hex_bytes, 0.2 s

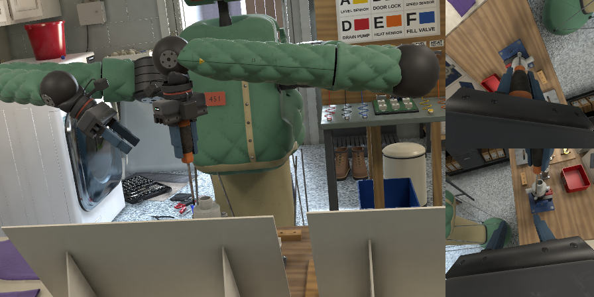R -262 340 1368, 71 70 -10, -14 0 -99, 55. L -123 347 1278, 0 100 0, 80 0 59, 29. Camera 584, -3 27 96, 99 12 0

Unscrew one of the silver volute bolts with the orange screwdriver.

8038038048008008007F17F6803833800800800FFF
